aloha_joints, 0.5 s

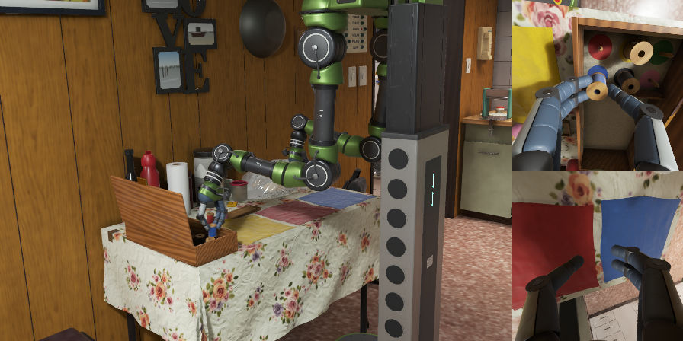R joints -2 2 107 23 -105 103, 466 -210 118, -2 -31 -95, -7 -95 31, 39, tips 0 -29 145, 12 27 147, -12 27 147. L joints 14 -5 106 -38 -87 -112, 425 377 84, 0 0 -100, 8 100 0, 20, tips 0 20 144, 12 -16 146, -12 -17 146. Torso joints 674. Base. Camera -782 1545 647, 64 -74 -22, -76 -65 -3
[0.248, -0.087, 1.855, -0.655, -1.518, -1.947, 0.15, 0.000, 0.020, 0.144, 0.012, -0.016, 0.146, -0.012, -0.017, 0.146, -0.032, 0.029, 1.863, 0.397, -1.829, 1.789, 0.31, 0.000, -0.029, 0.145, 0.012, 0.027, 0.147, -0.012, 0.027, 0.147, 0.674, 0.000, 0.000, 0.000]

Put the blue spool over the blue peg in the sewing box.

[0.246, -0.087, 1.839, -0.656, -1.506, -1.935, 0.04, 0.000, 0.013, 0.143, 0.012, -0.010, 0.145, -0.012, -0.011, 0.144, -0.032, 0.029, 1.863, 0.397, -1.829, 1.789, 0.31, 0.000, -0.029, 0.146, 0.012, 0.028, 0.147, -0.012, 0.028, 0.147, 0.674, 0.000, 0.000, 0.000]
